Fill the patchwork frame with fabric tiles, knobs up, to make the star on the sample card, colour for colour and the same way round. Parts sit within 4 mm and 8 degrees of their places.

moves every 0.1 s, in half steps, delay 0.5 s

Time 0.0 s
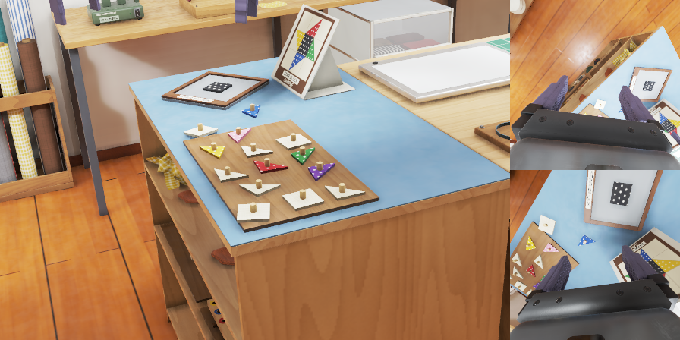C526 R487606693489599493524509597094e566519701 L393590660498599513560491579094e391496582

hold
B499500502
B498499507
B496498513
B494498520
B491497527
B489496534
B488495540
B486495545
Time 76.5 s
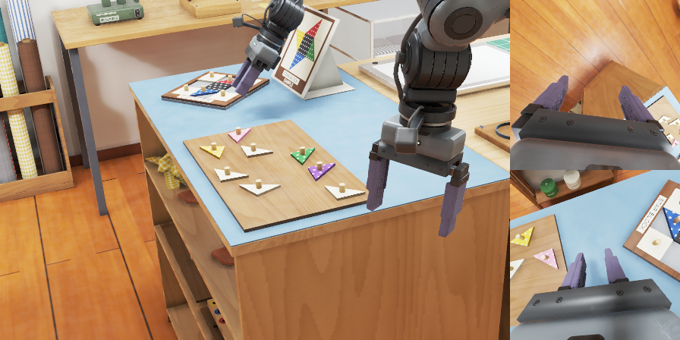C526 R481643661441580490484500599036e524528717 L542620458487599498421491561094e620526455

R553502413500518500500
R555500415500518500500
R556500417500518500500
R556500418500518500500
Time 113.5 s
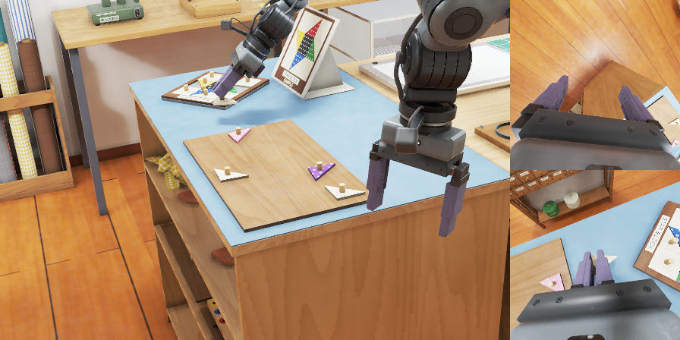C526 R465642666431572494492500600010e528531718 L542619457487599498421491561094e620526455

R467500593503518497500
R467500593502518498500
R469502595502518498500
R469502593503518497500
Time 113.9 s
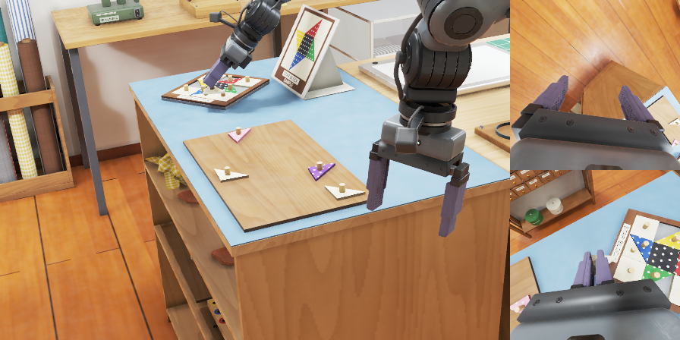C526 R458642687432573505505498600010e530526721 L542620458487599498421491561094e620526455

R471508584503516497500e488504490
R475512573502514500500
R482518549502510500500
R494522528502506498500
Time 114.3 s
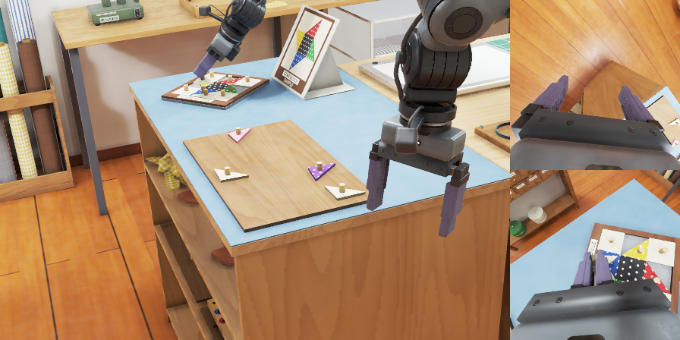C526 R451643709435574516520496598010e530525722 L542620458487599498421491561094e620526455

R496514511
hold
hold
hold
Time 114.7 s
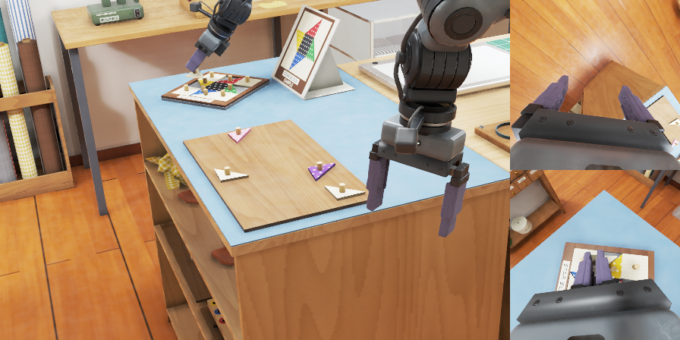C526 R445645726438575524531494595010e527528719 L542620458487599498421491561094e620526455

R500508500
R500518502
R502520500
R500514500
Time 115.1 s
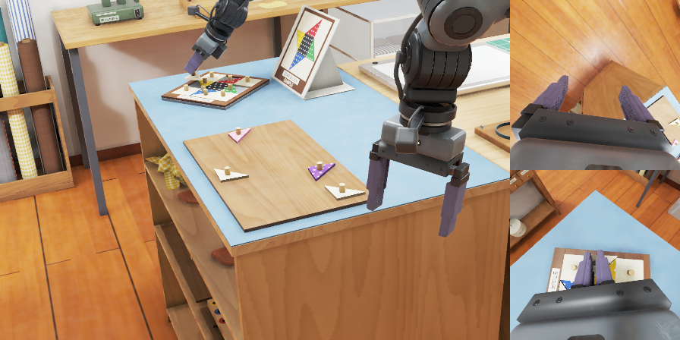C526 R445647729439575526532494594010e527529718 L542620458487599498421491561094e620526455

R500510500
R500510500
R498508498
R496506499500500502500
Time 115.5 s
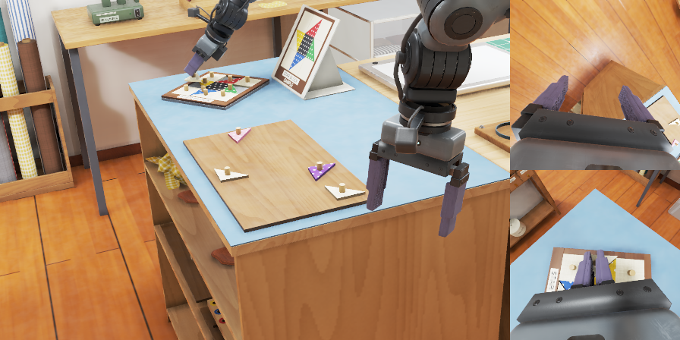C526 R445650729440575526532494594010e526532717 L542620457487599498421491561094e620526455

R498506500500500508500
R502508502497500515500
R502506502497500515500
R502504502497500513500
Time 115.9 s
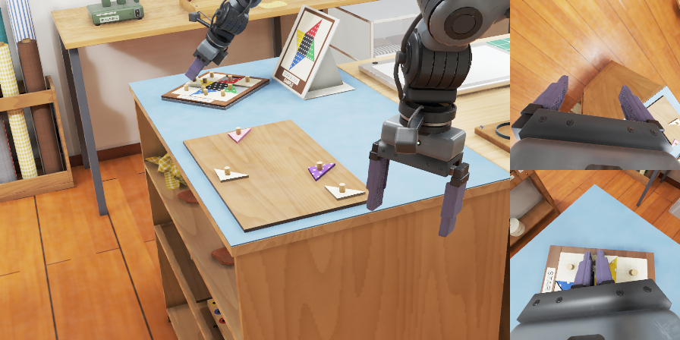C526 R445652729439575526532494594010e526534715 L542620458487599498421491561094e620526455

hold
hold
hold
R500504500500500500510
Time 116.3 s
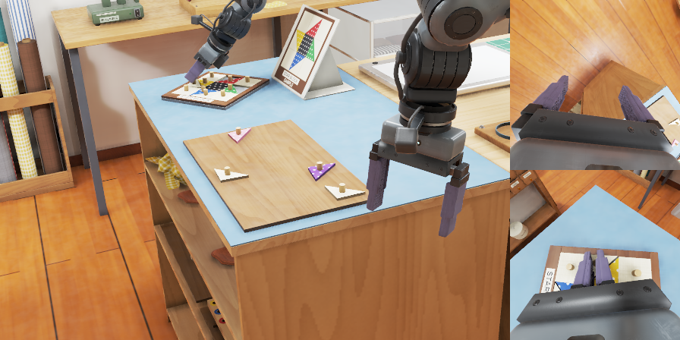C526 R444654729434571525533498595010e527537714 L542620457487599498421491561094e620526454

R500504500500500500508
hold
hold
hold
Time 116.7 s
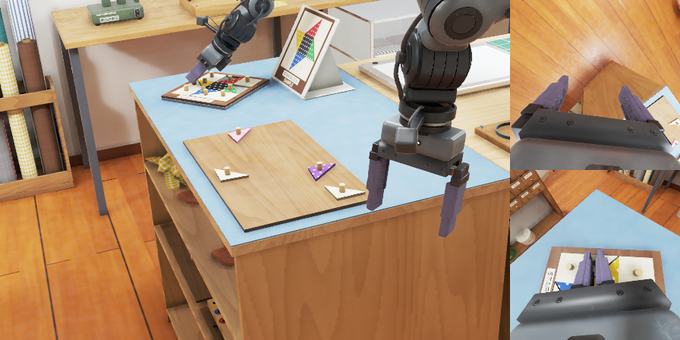C526 R445654729431568524533500595010e527538714 L542620458487599498421491561094e620526455

hold
hold
hold
R500484500
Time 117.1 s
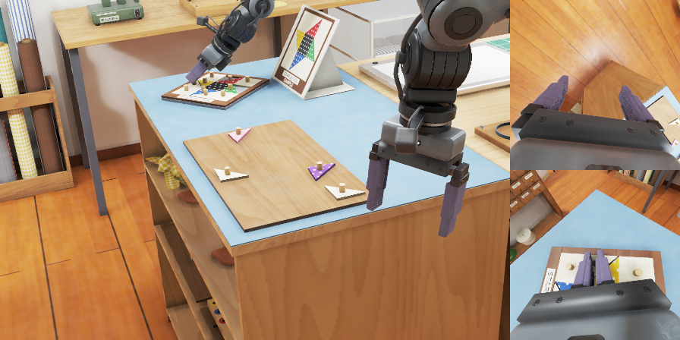C526 R445654729431568524532500595020e528538714 L542620458487599498421491561094e620526455

R501468496
R505456474500492500500
R513456444500482500518
R519468416500474500500
R521482397500470500500
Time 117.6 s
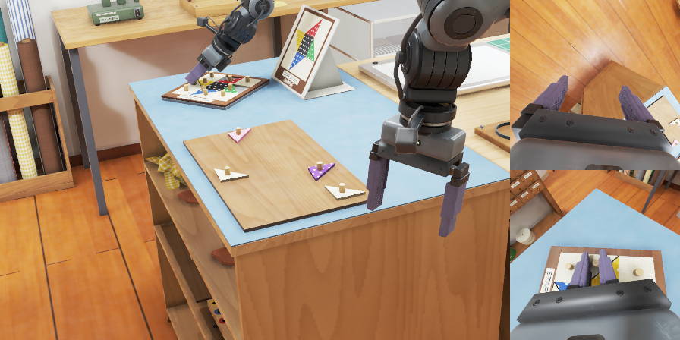C526 R445653729431568524533500595018e528537715 L542619457487599498421491561094e620526455

R521492389500468500500
R521496389500468500500
R524500391500466500500
R524502391498466500500e490506490
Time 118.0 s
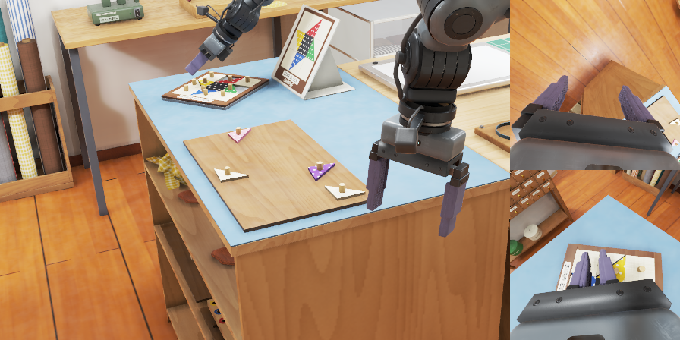C526 R447644718429568516521500598018e530528720 L542620458487599498421491561094e620526455

R525502388498466500500
R523500387500468500500
R526500390500468500500
R523500389498466500500
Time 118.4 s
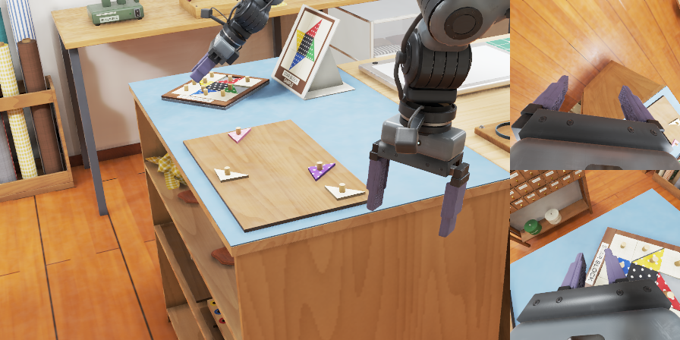C526 R452643693427568498496499600036e530528720 L542620458487599498421491561094e620526455

R524500391500466500500
R526500390500468500500
R526500390500468500500e476516474
R526500390500466500500
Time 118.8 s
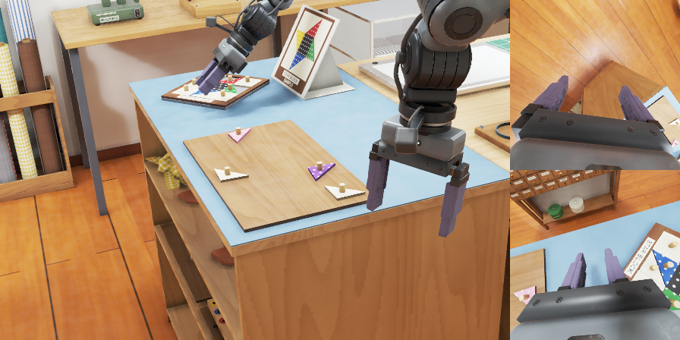C526 R457643668430568479471500596036e527531718 L542620457487599498421491561094e620526455

R524500391500466500500
R526502392500468498500
R526500390498468498500
R526500392498468500500
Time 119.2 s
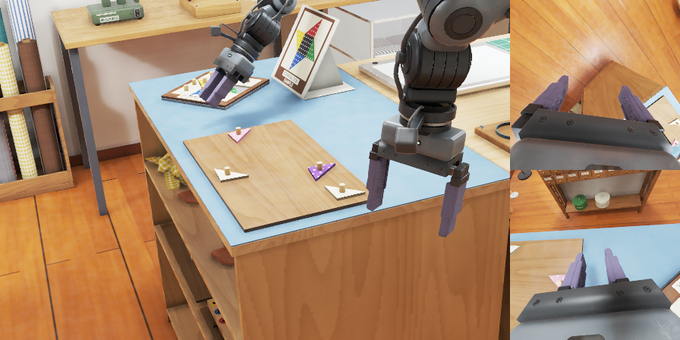C526 R463643643437568462448499586036e523535713 L542620458487599498421491561094e620526455

R524500393500468500500e467516450
R525500395500468500500
R522500401500470500500
R522500413500472498500
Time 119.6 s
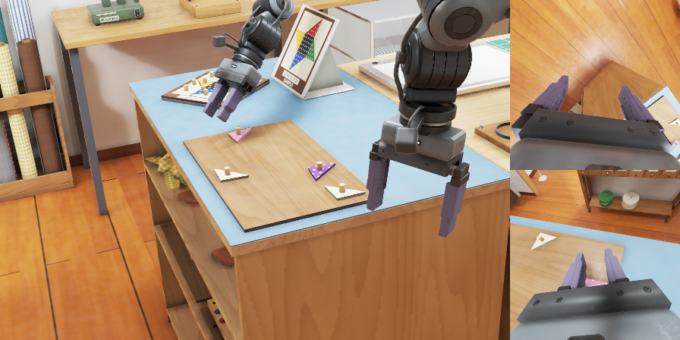C526 R468643619449568447428500570036e518540705 L542619458487599498421491561094e620526455

R518498433500478500500
R510500453500486500500
R507502476
hold
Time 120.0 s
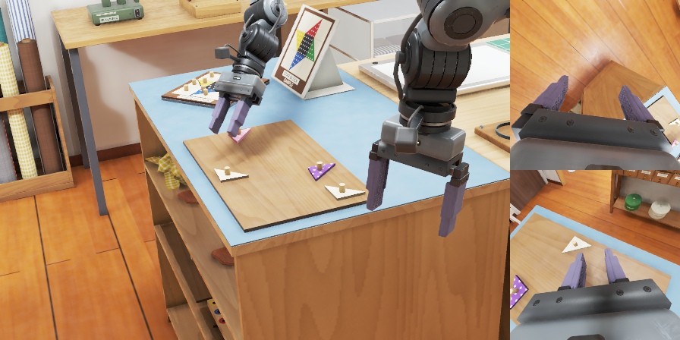C526 R473643596463568437414500551036e511544694 L542619457487599498421491561094e620526455

hold
hold
R496510493
R495522485
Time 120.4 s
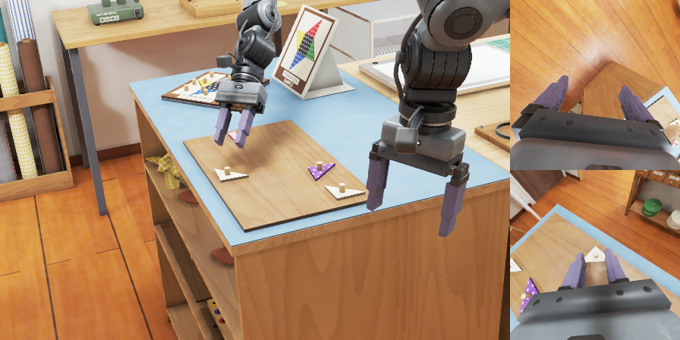C526 R476643584471568433408500540036e508546687 L542619457487599498421491561094e620526455

R494530481
R492534481
R492530481
R493524485
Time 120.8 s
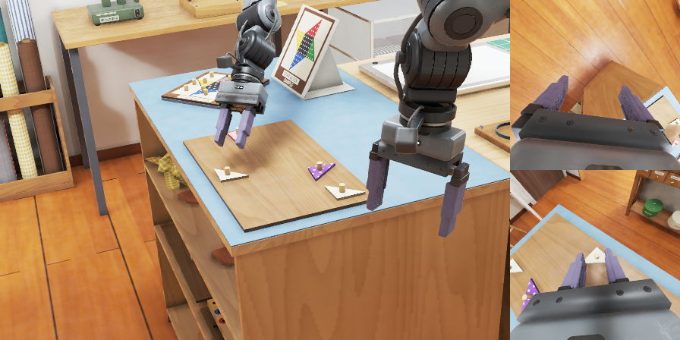C526 R476644584471568433408500540036e508546686 L542620458487599498421491561094e620526455

R496516491
R497510495
hold
R500502498
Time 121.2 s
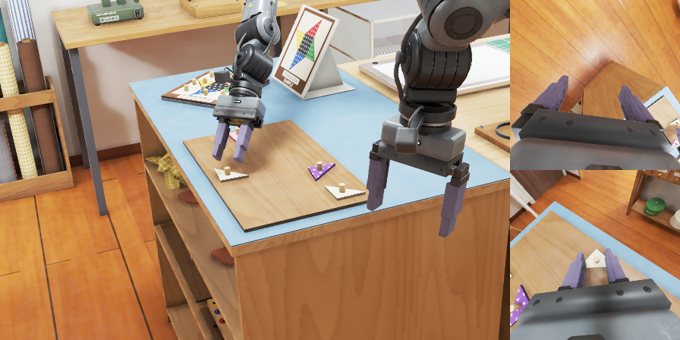C526 R474651580471568433408500540036e508551679 L542620458487599498421491561094e620526455

R500500500500498500464
hold
hold
hold
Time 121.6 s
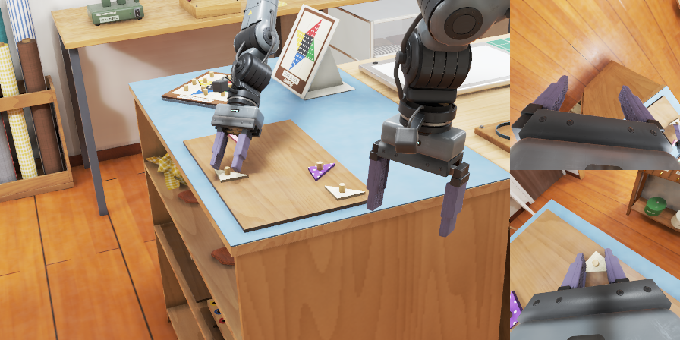C526 R473654578471568433408500540036e509553677 L542619457487599498421491561094e620526455

hold
hold
hold
hold
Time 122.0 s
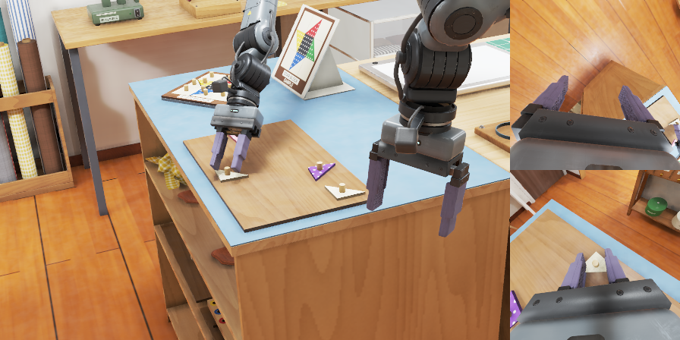C526 R473654578471568432408500539036e508552677 L542620458487599498421491561094e620526455

hold
hold
R502490500
R501476504500502500500
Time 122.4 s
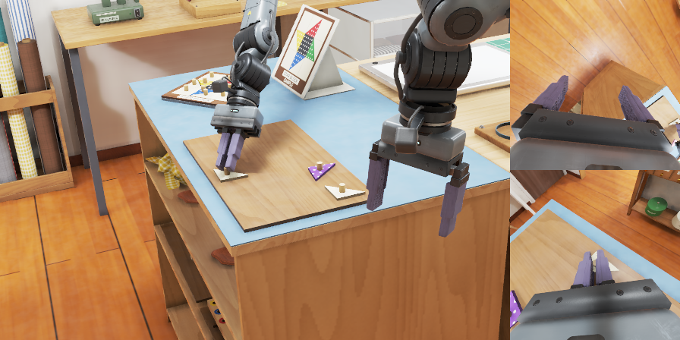C526 R473654578471568432408500539010e508552677 L542620457487599498421491561094e620526455

R498458521500510500500
R497450542500518500500
R495460562498526498500
R494476577498532498500
R497490580498536500500e525488552
R497496580498536500500
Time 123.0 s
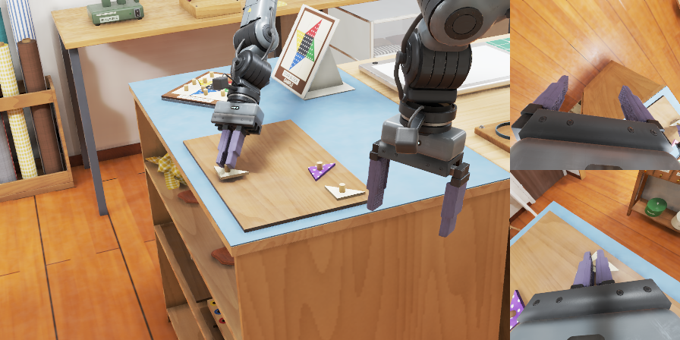C526 R473650579470568433409500541010e508550681 L542619457487599498421491561094e620526455

R495500581498536498500
R493500583500536498500
R495500581500536500500
R497500580498534500500
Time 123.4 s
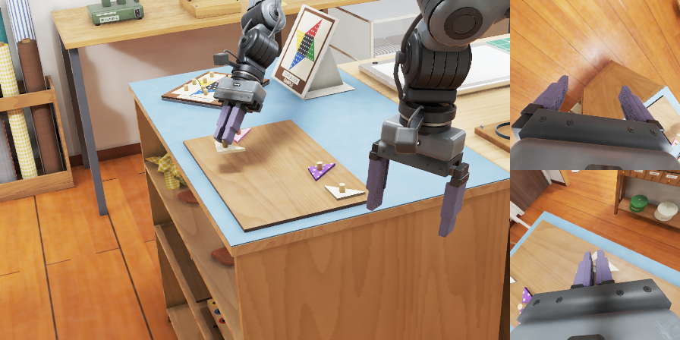C526 R472642594457568440420501559010e513545694 L542620458487599498421491561094e620526455

R497502580498534498500
R495500583498536498500
R495500583500536500500
R497502582500536498500
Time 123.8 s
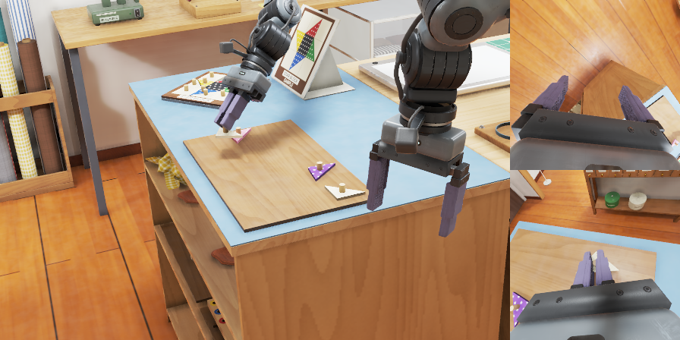C526 R472642612443568454439503579010e519544703 L542620458487599498421491561094e620526455

R497502580500534498500
R495500581500534498500e510486516
R497500580500536498500e508484517
R495498583500536498500
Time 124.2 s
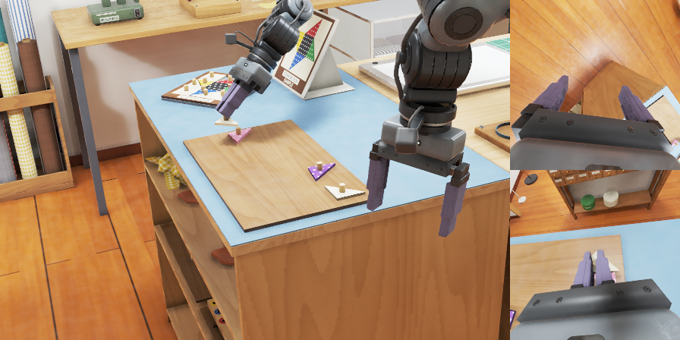C526 R471642630433568470463504593010e524542709 L542619458487599498421491561094e620526455

R497500582500536498500
R497502582500536498500
R497502582500534498500
R499500582500534498500
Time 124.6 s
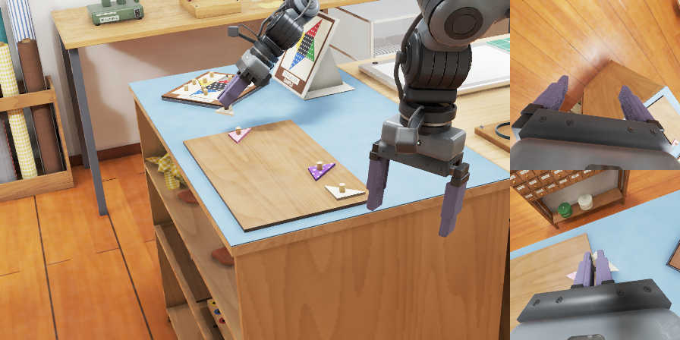C526 R470642648428569488488505599010e527539713 L542619457487599498421491561094e620526455

R499500582499534496500
R499500582499536496500
R497500582499536496500
R499500582499534496500
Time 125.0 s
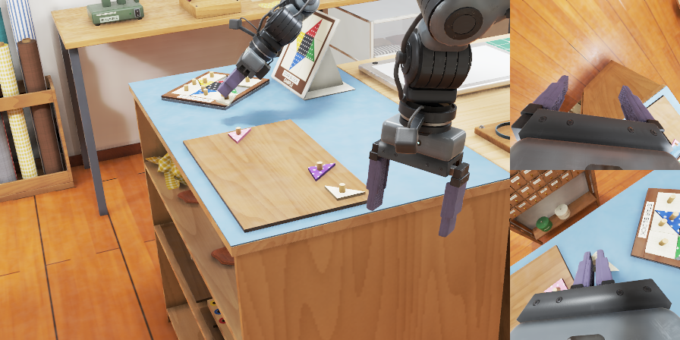C526 R470642667429570507516506598010e530536717 L542619457487599498421491561094e620526455

R499500582499534496500
R499500582499536496500
R499500582499536496500
R499500582499536496500
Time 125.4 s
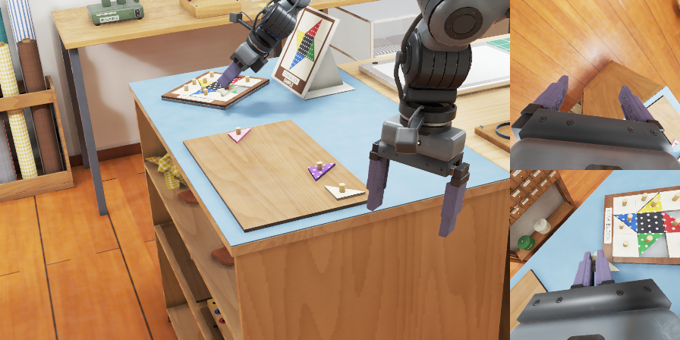C526 R470642685435571525542507590010e532532720 L542620458487599498421491561094e620526455

R501500580499536496500
R501500580499536494500
R501502580499534494500
R499504580499534496500
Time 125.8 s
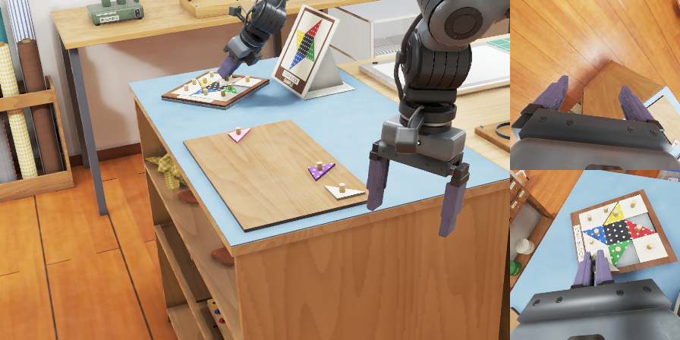C526 R469642704445573541565506576010e534529723 L542620457487599498421491561094e620526455

R501508573499532496500
R501512563501528496500
R501518545501520496500e486520483
R500522527500514498500
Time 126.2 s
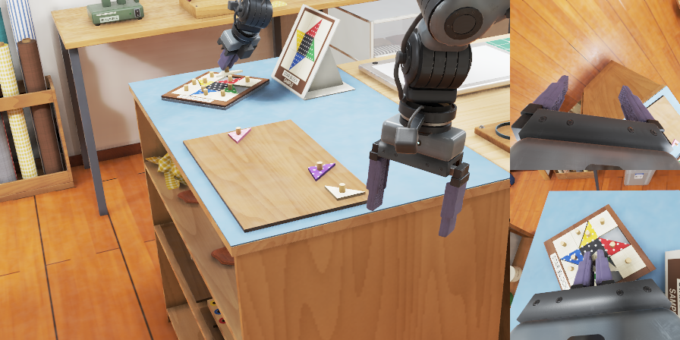C526 R470642722461575553583504556010e534529723 L542619457487599498421491561094e620526455

R499514513
hold
R500500500
hold
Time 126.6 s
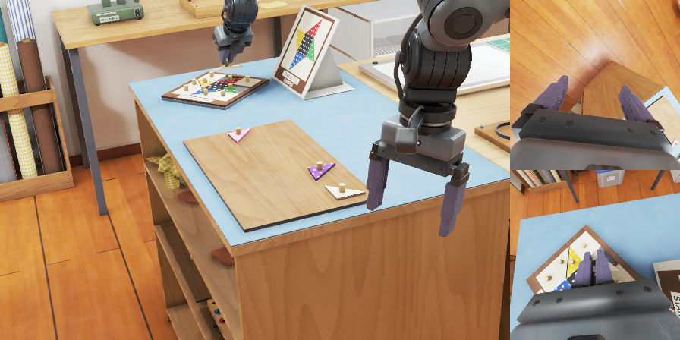C526 R470645737476576560593502536010e532532720 L542620458487599498421491561094e620526455

hold
R500500500
R500504500
R500514500
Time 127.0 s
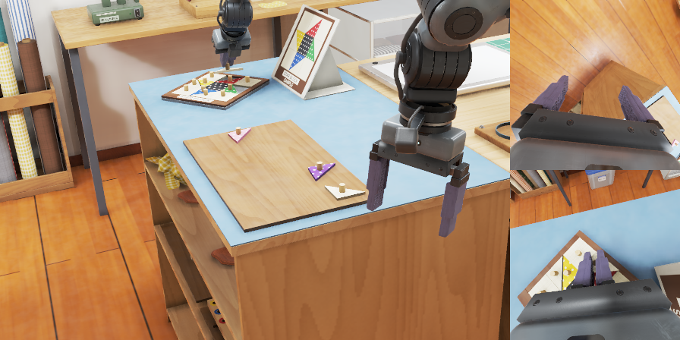C526 R470647740479576561595501532010e531534719 L542620458487599498421491561094e620526455

R500518500
R500516500
R500512500502500500500
R500510500
R498508500
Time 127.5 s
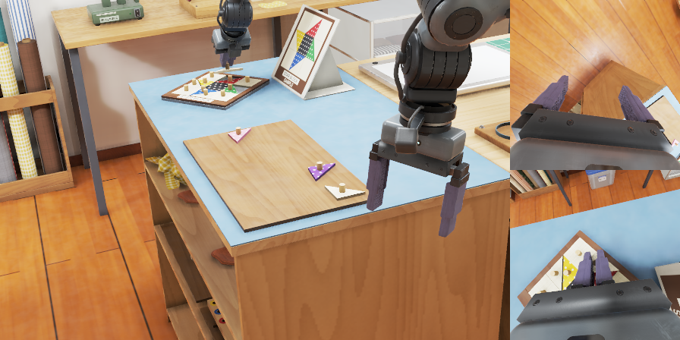C526 R470648740479576561595501532010e531535718 L542620458487599498421491561094e620526455

R499508504
R500506502502500502500
R502506498511500504500
R502506498515500503500
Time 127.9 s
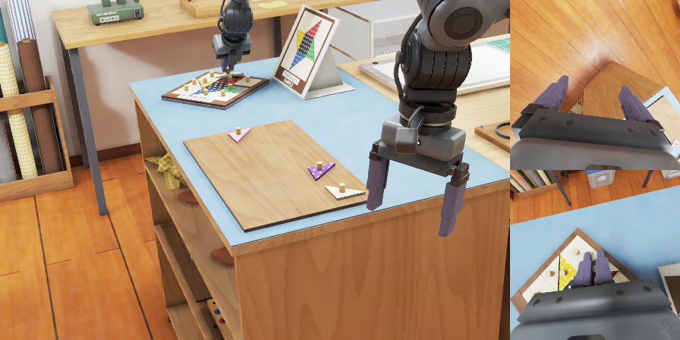C526 R470651740479576561595501532010e531538716 L542620458487599498421491561094e620526455

R501508496515500503500
R501506496511500502500
hold
hold
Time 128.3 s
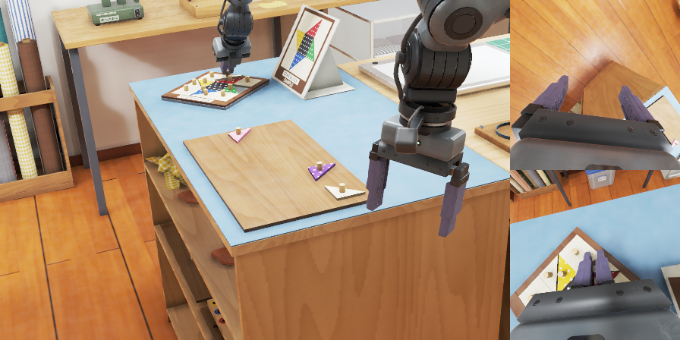C526 R470653740478575563595501531010e530540715 L542620458487599498421491561094e620526455

R502498498
R502490498
R500484498
R498484502
